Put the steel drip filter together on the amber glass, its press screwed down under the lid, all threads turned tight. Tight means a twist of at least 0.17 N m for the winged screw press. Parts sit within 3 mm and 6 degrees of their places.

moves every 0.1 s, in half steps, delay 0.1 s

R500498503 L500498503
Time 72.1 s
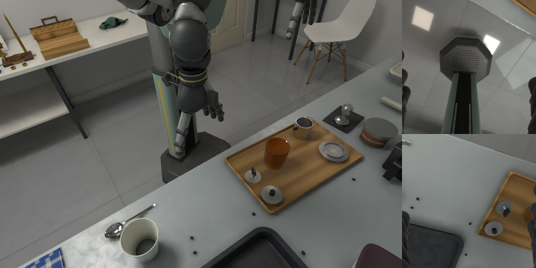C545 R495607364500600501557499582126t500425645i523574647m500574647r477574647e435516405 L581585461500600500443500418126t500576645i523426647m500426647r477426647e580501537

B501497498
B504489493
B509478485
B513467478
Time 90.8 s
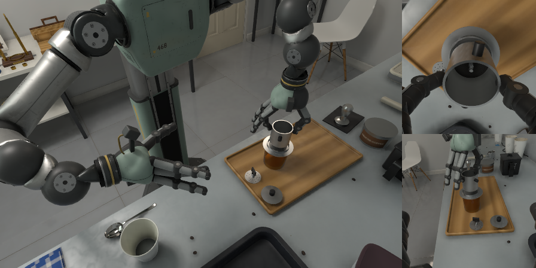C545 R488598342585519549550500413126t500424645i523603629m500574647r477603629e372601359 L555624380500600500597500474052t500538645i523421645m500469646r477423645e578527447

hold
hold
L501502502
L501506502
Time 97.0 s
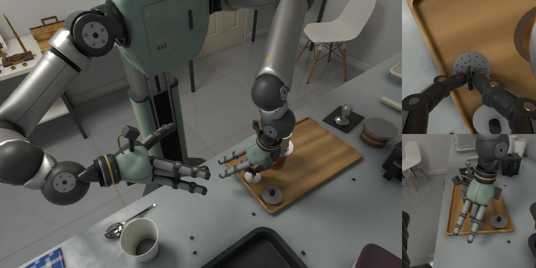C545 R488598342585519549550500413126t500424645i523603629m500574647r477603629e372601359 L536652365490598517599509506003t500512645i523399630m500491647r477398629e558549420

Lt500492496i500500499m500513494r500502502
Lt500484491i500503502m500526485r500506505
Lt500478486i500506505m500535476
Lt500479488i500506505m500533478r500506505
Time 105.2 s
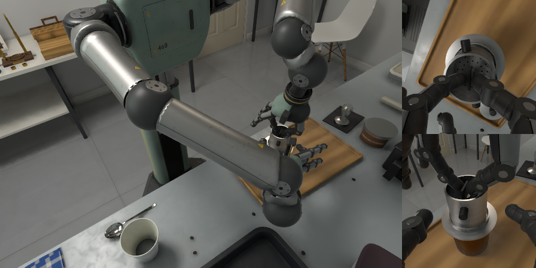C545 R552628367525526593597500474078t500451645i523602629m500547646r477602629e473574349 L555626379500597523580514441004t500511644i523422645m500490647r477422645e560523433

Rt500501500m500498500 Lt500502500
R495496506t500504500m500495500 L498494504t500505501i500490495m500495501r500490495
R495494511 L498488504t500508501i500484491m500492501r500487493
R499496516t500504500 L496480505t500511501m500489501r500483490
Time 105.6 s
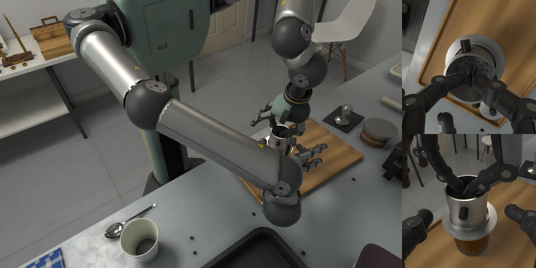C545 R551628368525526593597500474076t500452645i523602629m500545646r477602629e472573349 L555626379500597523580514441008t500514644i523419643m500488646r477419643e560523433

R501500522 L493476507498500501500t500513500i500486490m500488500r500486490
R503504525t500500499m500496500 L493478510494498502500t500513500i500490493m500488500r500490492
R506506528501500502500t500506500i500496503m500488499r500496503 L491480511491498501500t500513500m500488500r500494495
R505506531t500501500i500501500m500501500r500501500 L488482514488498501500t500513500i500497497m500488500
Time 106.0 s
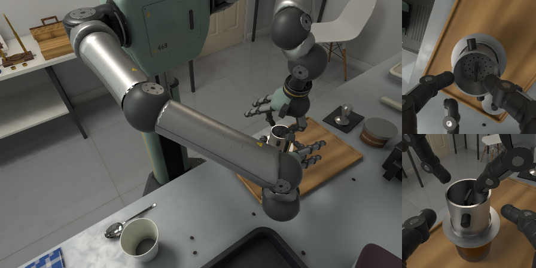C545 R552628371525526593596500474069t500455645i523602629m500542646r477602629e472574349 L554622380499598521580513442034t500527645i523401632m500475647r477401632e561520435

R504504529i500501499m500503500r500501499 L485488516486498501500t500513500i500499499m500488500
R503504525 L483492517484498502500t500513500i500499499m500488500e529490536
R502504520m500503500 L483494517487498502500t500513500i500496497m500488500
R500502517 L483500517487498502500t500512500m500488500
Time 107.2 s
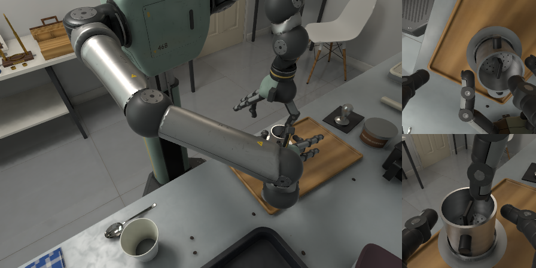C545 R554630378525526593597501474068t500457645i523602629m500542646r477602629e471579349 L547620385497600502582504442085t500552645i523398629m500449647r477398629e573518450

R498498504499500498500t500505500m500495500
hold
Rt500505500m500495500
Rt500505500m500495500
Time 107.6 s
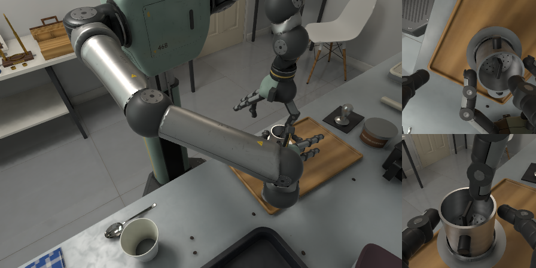C545 R554630378525526593597500474059t500461645i523602629m500537646r477602629e471579349 L547620385497600502582504442085t500552645i523398629m500449647r477398629e573518450

Rt500505500m500495500
Rt500505500m500495500
Rt500505499i500500501m500492499r500500501 L498502501499500498500
Rt500514497i500496504m500478495r500496504 L497518502493500490500
Rt500523493i500494505m500465488r500494505 L495536504487500482500
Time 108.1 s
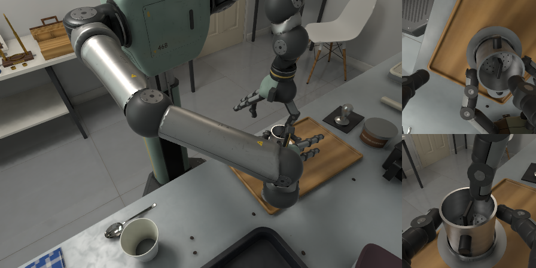C545 R554630378525526593597500474054t500463645i523603629m500535647r477603629e471579349 L547621385497600501582503442085t500552645i523398629m500449647r477398629e573518450

Rt500525493i500492506m500463487r500492506 L495542504486500481500
Rt500527492i500493505m500462486r500493505 L497536502488498484500
Rt500526493i500493505r500493505 L494526499
R498498504i500493504r500493504 L491514494498500497500
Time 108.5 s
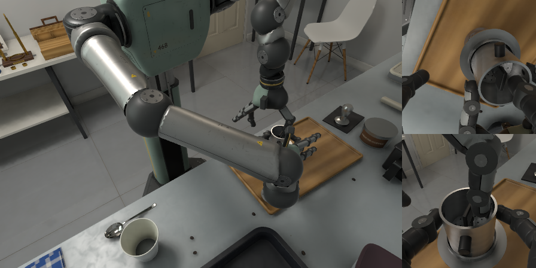C545 R554630378525526593597500474051t500465645i523595635m500533646r477595635e471579349 L547629385510599493581488443085t500552645i523398629m500449647r477398630e572520447

Ri500493504r500493504 L486506491
Ri500493504r500493504 L479500491
Ri500493504r500493504 L472498498
L469498508
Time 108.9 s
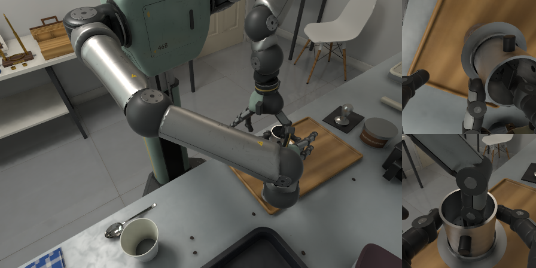C545 R554630378525526593597500474051t500465645i523587640m500533646r477587640e471579349 L545631383512599492581486443086t500553645i523398629m500449647r477398630e570521443

Ri500493503r500493503 L472500523
L481500536t500496500e499492506
L496498542e507492517
L512498541t500495500
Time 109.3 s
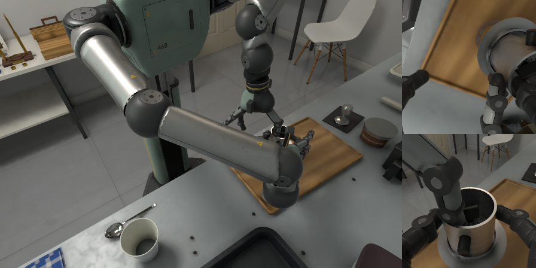C545 R554630379525526593597500474051t500465645i523579644m500533646r477579644e471579349 L539631386512599491581486443088t500555645i523398629m500449647r477398630e569520443

L528500532
L538500519t500496500
L540498501
L535498484502498499500
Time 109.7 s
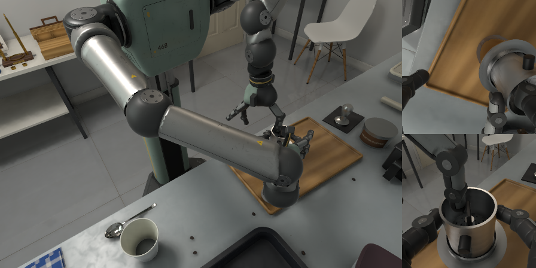C545 R554630379525526593597500474051t500465645i523578644m500533646r477578644e472579349 L544631391511599491581486443083t500550645i523398629m500449647r477398630e573520448

L523498471t500502501
L507498463t500505501
L490498463t500506501
L475498469t500506500
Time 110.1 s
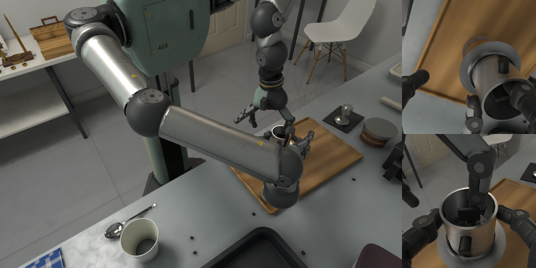C545 R554630378526526593596500473051t500465645i523578644m500533646r477578644e471579349 L549631385512599493581486443081t500548645i523398629m500449647r477398630e572521445

L461498484t500505500
L456498500t500503499e480496480
L461498518e490494493
L473498532e500496503
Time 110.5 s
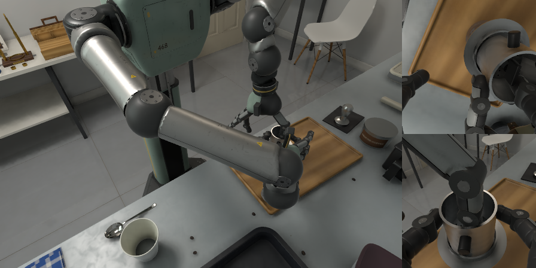C545 R554630378525526593596500474051t500465645i523578644m500533646r477578644e471579349 L543631382512599492581486444088t500555645i523398629m500449647r477398630e569521442

R499498506 L488500541t500497500e511496515
L504498544t500495500
L521498536t500495500
L535498524t500495501
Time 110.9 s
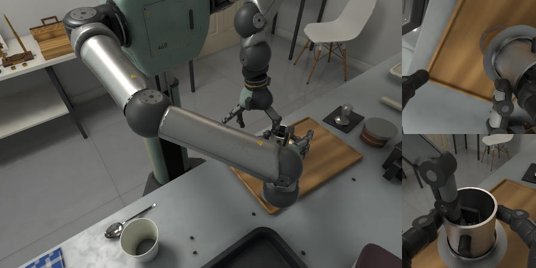C545 R554630379525526593597500474051t500465645i523578644m500533646r477578644e472579349 L540631390512599491581486443088t500555644i523398629m500449647r477398630e572519446

L541500510
L540500494
L530500476
L517498465
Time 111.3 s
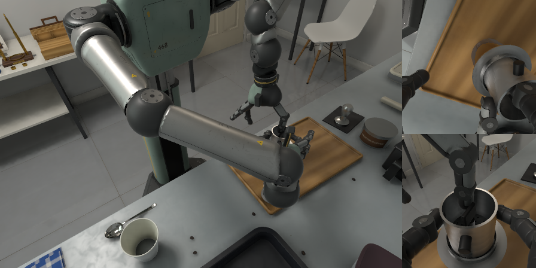C545 R555630378526526593596500474051t500465645i523578644m500534646r477578644e472579349 L548631390511599492581486443080t500548645i523398629m500449647r477398630e574520448

L497498462t500505500
L481498464t500506499
L467498475t500506499e475500472
L459498490
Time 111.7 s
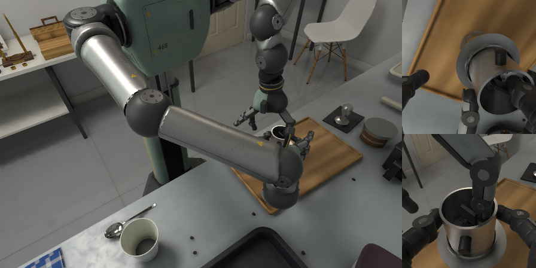C545 R554630378526526593596500474051t500465645i523578644m500533646r477578644e471579349 L548631384512599492581486444084t500551645i523398629m500449647r477398630e572521445

L459496508
L463498524
L478498538t500498500
L496498542t500496501
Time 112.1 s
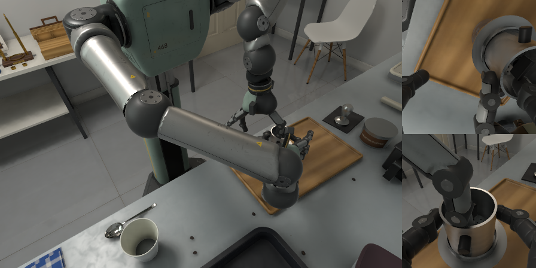C545 R554630378525526593597500474051t500465645i523578644m500533646r477578644e471579349 L540631384512599492581486444090t500557644i523398629m500449647r477398630e569521442

L514498539t500495501
L528500532t500495501
L538500519t500496500
L540498501t500497500
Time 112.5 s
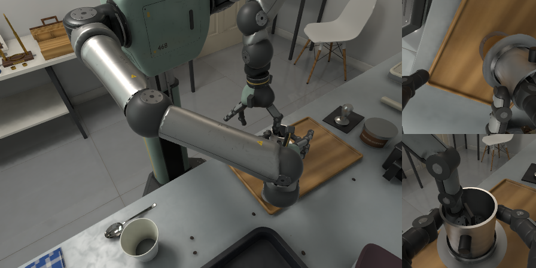C545 R554630379525526593597500474051t500465645i523578644m500534646r477578644e472579349 L542631391512599492581486443086t500553645i523398629m500449647r477398630e573520447

L534498483
L525498470t500502500e495504489
L507498463t500505500e486504478
L490498463t500506500e481506470
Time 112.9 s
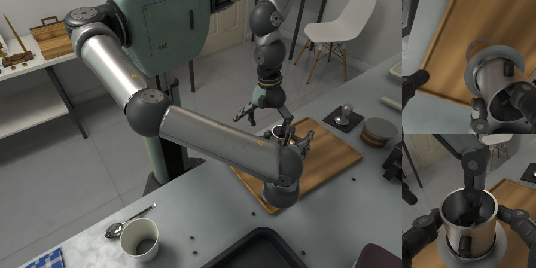C545 R554630378526526593596500473051t500465645i523578644m500534646r477578644e471579349 L549631388511599492581486443079t500547645i523398629m500449647r477398630e574521448

L473498470t500506500e478506469
L462498481t500505500
L457498499t500503500
L459498515
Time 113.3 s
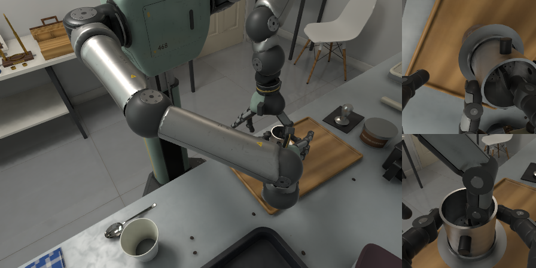C545 R554630378526526593596500474051t500465645i523578644m500533646r477578644e471579349 L544631382512599493582486444087t500554645i523398629m500449647r477398630e569521442

L471498531
L485498541t500496500
L503498542t500494500
L520498538t500494500
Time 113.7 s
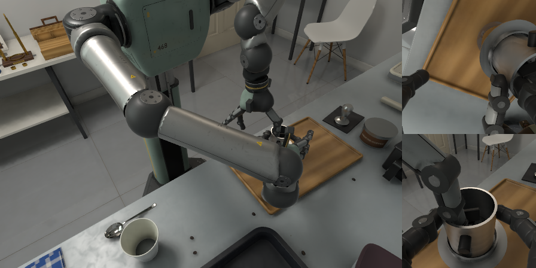C545 R554630379525526593597500474051t500465645i523578644m500533646r477578644e471579349 L539631387512599492581486443090t500558645i523398629m500449647r477398630e570521443

L533500525t500495500
L540500511t500496500e518500522
L539498492e510500510
L531498478
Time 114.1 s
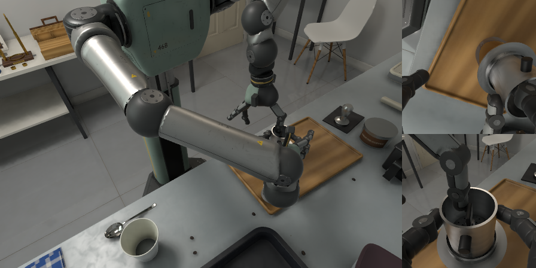C545 R555630379525526593596500474051t500465645i523578644m500534646r477578644e472579349 L545631391511599492581486443083t500550645i523398629m500449647r477398630e574520448

L515498467t500504500
L500498463t500506500
L485498469t500506500
R499498508 L475498479t500506500
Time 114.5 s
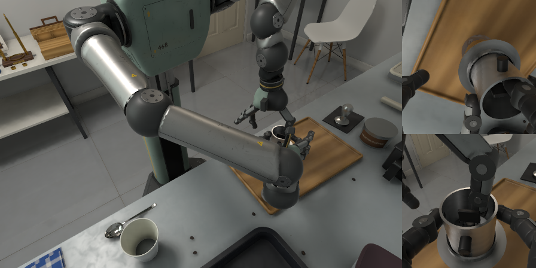C545 R554630378526526593596500473051t500465645i523578644m500533646r477578644e471578349 L549631385512599493581486444082t500549645i523398629m500449647r477398630e572521445

R501498512 L473498490t500505500
R503498510 L476498498
hold
L490496500t500498500
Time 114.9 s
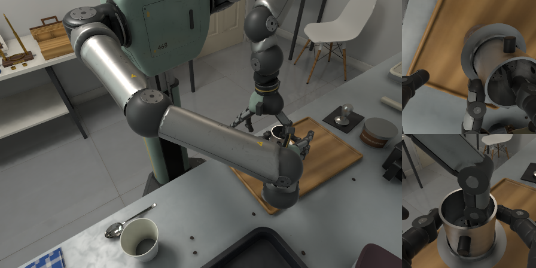C545 R554630378526526593596500473051t500465645i523578644m500533646r477578644e472579349 L545631383512599493582486444089t500556645i523398629m500449647r477398630e571522443

Lt500496501
Lt500495501
Lt500493501
R503498508 L490498503t500492500
R505498506 L486498505t500492500
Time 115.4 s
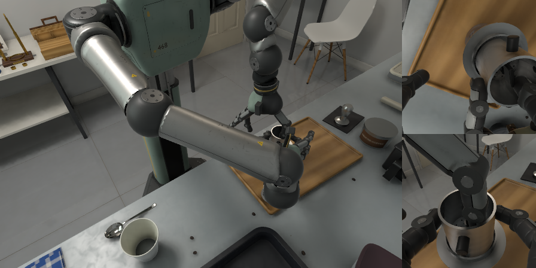C545 R555630378526526593596500474051t500463645i523578644m500532646r477578644e472578350 L545631383512599492582486444090t500557645i523398629m500449647r477398630e571522443

R508498504 L483500507498506501500t500491500
R510496503m500466488 L483500510t500489501
R511496502t500530492m500469489 L483500510t500487501
R512496499 L481500511501504502500t500484501
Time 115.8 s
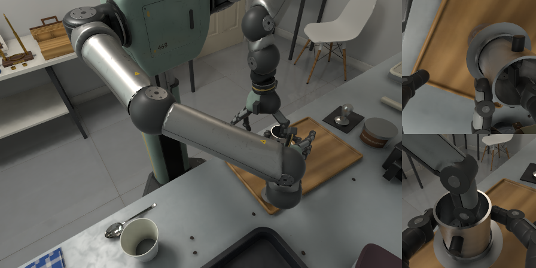C545 R556630378525526593597500474051t500458645i523578644m500527645r477578644e474578351 L544631384512599491581485443094t500561644i523398629m500449647r477398630e571522443

R512496496m500473490 L479502512501506502500t500481501
R514496495 L479502515t500478501
R514496495m500472489 L479502515t500475501
R513496493 L479502515501506502500t500471501
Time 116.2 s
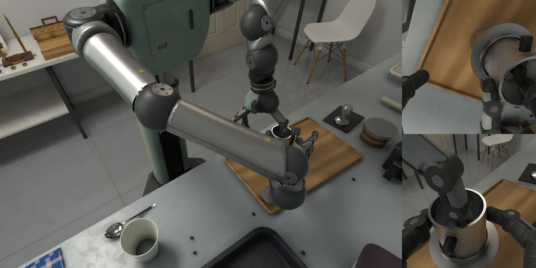C545 R558630378525525593597501474051t500453645i523578644m500522644r477578644e476577353 L543632385512599491581485443098t500565643i523398629m500449647r477398630e571522444

R511496492 Lt500468501
R511496492 Lt500465501
L483502510t500463500
L484502509t500461500
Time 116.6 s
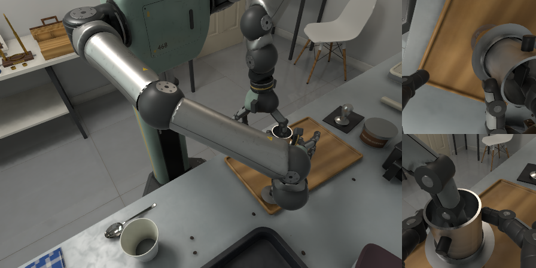C545 R559630378525525594597501474050t500450645i523578644m500518643r477578644e477577354 L543632385512599491580485442098t500565643i523398629m500449647r477398630e572522444

L484502509t500460500
L484504509t500460500
L483504510t500460499
L481504511503504500500
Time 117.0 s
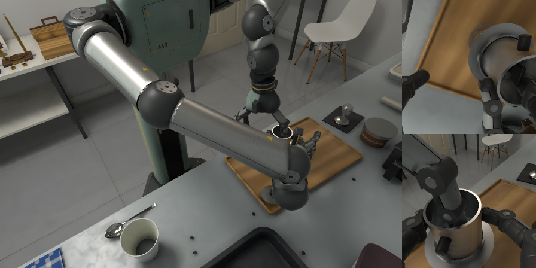C545 R559630378525526593597501474051t500450645i523578644m500518643r477578644e478577354 L544631385512599491580485442094t500561644i523398629m500449647r477398630e572522444

hold
hold
R504496495 L487504509
R501496494 L494502505e496498498
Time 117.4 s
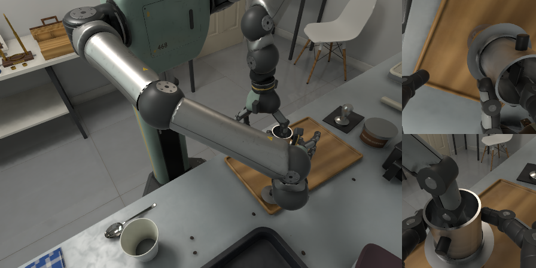C545 R559630378525526593597501474051t500450645i523578644m500518643r477578644e478577354 L544631384513599491580484442092t500559645i523398629m500449647r477398630e571522443

R498496497 L500502503t500465498
R493496497 L504502502
R490496500 L507502500
R488496501 L510502500t500477498
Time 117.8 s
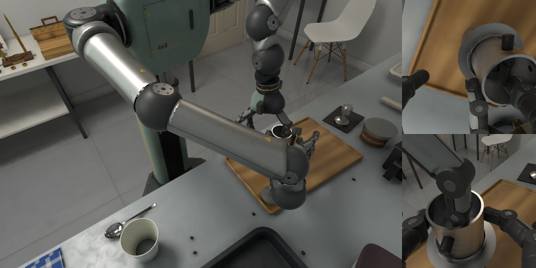C545 R558630378525526593596501474051t500453645i523578644m500521644r477578644e476577353 L547631383512599491579485441078t500545646i523398629m500449647r477398630e571521444

R488496501t500536492m500473488 L511500502t500482498
R488496501m500469486 L511500502t500488498
R488496501t500531493m500467485 L507496503t500494499
R488498504m500468486 L504490505t500500499
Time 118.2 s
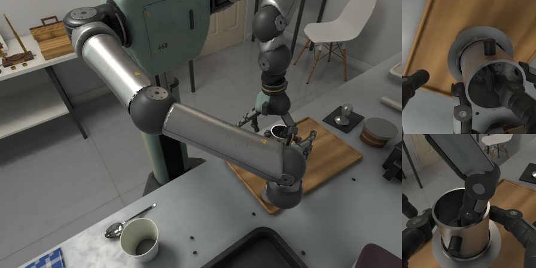C545 R556630378525526593596500474051t500458645i523578644m500526645r477578644e474578351 L550631382512599492579486440066t500533645i523398629m500449647r477398630e572521445

Rm500469487 L497478507t500506500
L491468509t500512501
L489458508t500516501
L490456507t500515500
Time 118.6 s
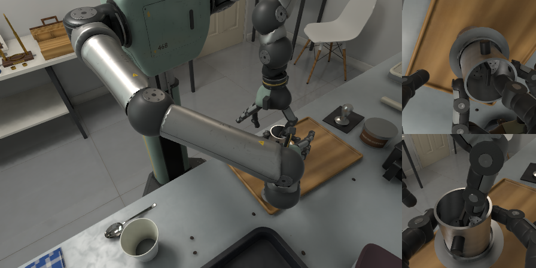C545 R555630378525526593596500474051t500460645i523578644m500528645r477578644e472578350 L549626383511599492579486440072t500539645i523398629m500449647r477398630e572519447

L494470505
hold
Lt500504500
Rm500466486 Lt500502500
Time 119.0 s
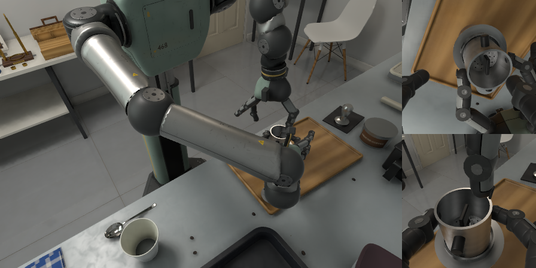C545 R555630378525526593597500474051t500460645i523578644m500528645r477578644e472578350 L548621384511599492579486440083t500550645i523398629m500449647r477398630e571516449

hold
hold
R499498506t500514498m500482495 Lt500496500m500503500
Rt500501500m500499500 Lt500492500m500506500
R499498506t500499500m500500501 Lt500489500m500509500
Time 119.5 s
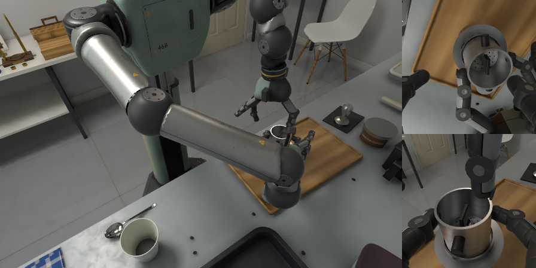C545 R555630378525526593597500474052t500460645i523578644m500530646r477578644e473578350 L548621383511599492579486440080t500549645i523398629m500452647r477398630e571516449

Rm500499500 Lt500491500m500511500
Rt500499500m500499500 Lt500493500m500511500
Rt500499500i500502499m500500499r500502499 Lm500512500
R497498502t500495500i500504498m500505500r500504498 Lt500494500m500512500
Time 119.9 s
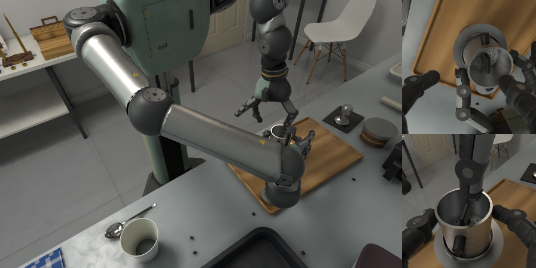C545 R555630378525526593597500474056t500458645i523578644m500531646r477578644e473578350 L548621383511599492579486440058t500540645i523398629m500464647r477398630e571516449

R495496496t500491500i500514493m500514500r500514493 Lt500492500m500505500
R491492477t500489500i500515492m500517500r500515492 Lt500489500m500505500
R482488454t500493500i500517489m500512500r500517489 L497496500t500497499m500506498
R457478430500506500500t500498500i500511492m500505500r500511492 L497488490t500490498i500503503m500519495r500503503
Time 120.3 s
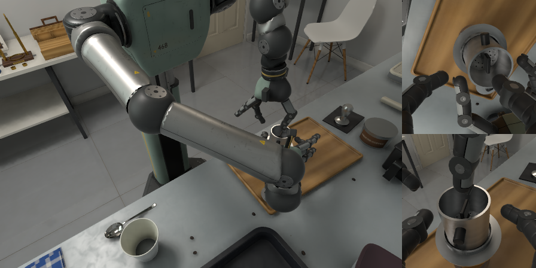C545 R554629373525526593597500474080t500449645i523594636m500546646r477594636e473576350 L548621383511599492579486440042t500532645i523398629m500472647r477398630e571516449

R437470420500512500500t500501500i500508494r500508494 L497484475500502500500t500498500i500500499m500501500r500500499
R429472440502518499500t500502500i500505496r500505496 L494492465501506502500t500496500i500500499m500503500r500500499
R433474472503520498500t500503500e386530452 L492504461501506502500t500500501i500498498m500492502r500498498e482508471
R436474487503520498500e366552458 L496510464501506502500e481510470
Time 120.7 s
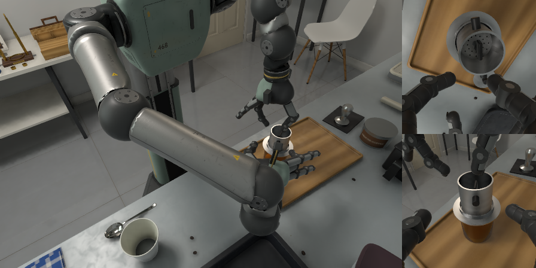C545 R543624360535525590593500464080t500450645i523602630m500547646r477602630e461573343 L548619378510599492578487438032t500528645i523399630m500478646r477399630e569516446

R435470488502522499500e354554472 L497512462501508502500
R428466493502528499500e340562487 L497518458502510503500
R420460491503534498500i500501499e330562507 L499524454504512505500
R410456488503536498500e331548526 L496532451504514505500
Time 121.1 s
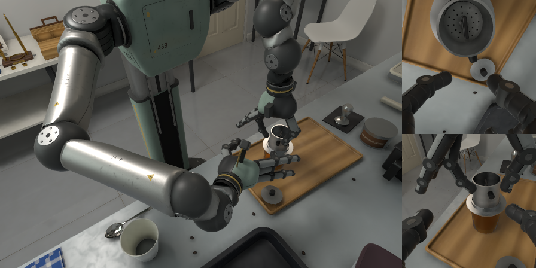C545 R526616356555523580583499444078t500451645i523602630m500547646r477602630e418590337 L547624367507600494573491432037t500529645i523397629m500474646r477397629e564520437

R398450485503538498500e326524542 L497540445504518505500
R399452484503534498500 L496548444504520505500
R423462486503524498500 L499556447504518505500
R454476491502512499500 L500564453504518505500
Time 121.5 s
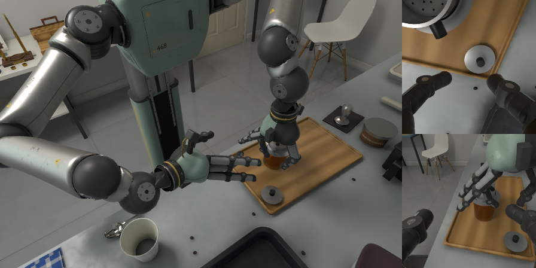C545 R506607352573522565567499425078t500451645i523601630m500547646r477602630e385591346 L546634354503600498563497423037t500529645i523397629m500474646r477397629e557530426

R485490496502504499500 L504568460504514505500e473578453
L502566472502510503500e482582461
L499552486e491562477
R499498506 L498530497
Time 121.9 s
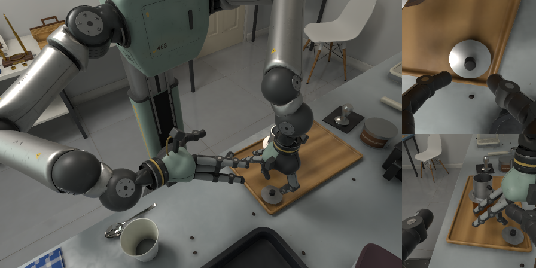C545 R505606350574521564565499424078t500451645i523601630m500547646r477602630e382590347 L547648347500600500557501418037t500529645i523397629m500474646r477397629e553545418

L498510504
hold
hold
hold
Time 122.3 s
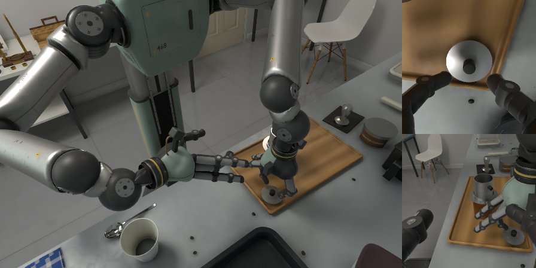C545 R504606351574521564565499424078t500451645i523601630m500547646r477602630e382589347 L546650348500600500557500418037t500529645i523397629m500474646r477397629e553546418

hold
hold
R500498503 L501498504
R501498502 L502498503
L502498503
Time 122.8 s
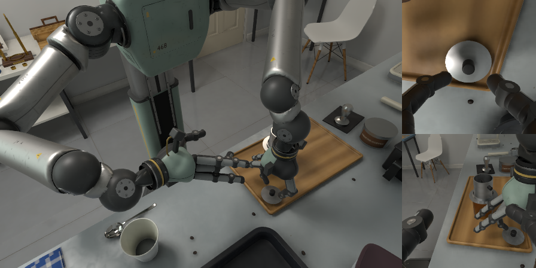C545 R504606351574521564565499424078t500451645i523601630m500547646r477602630e382590347 L546650347500600500557500418037t500529645i523397629m500474646r477397629e553546418

hold
hold
L500508507t500498500m500501500
L499518508t500495500m500504500
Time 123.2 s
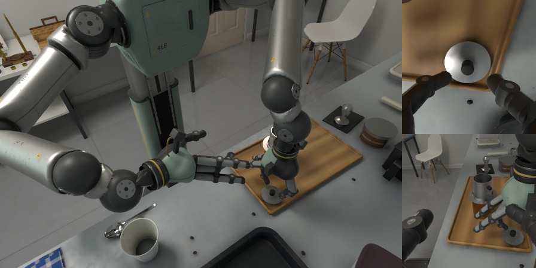C545 R505606350574521564565499424078t500451645i523601630m500547646r477602630e383590347 L547650347500600500557500418037t500529645i523397629m500474646r477397629e553547418

L499522508t500495500
L501520504t500495500m500504500e502526496
L500514503t500495500m500504500e498526494
L500508503t500495500m500504500e500518497
